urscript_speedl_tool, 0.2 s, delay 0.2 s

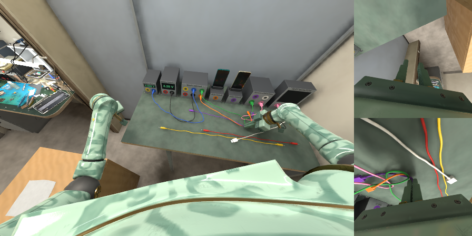R 424 625 353, -38 91 18, -40 1 -92, 2. L -343 529 366, -32 87 38, -75 1 -66, 26. Base. Head -11 57. Camera 654, 0 84 55, 100 0 0

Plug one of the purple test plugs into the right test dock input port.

speedl(in_tool([0.166, 0.028, -0.070, 0.11, 0.00, 0.23]), a=5) # right
rq_move(254) # right
speedl(in_tool([0.000, 0.000, 0.000, 0.00, 0.00, 0.00]), a=5) # left
rq_move(195) # left
set_base([0.000, 0.000, 0.00])
set_head([0.00, 0.00])
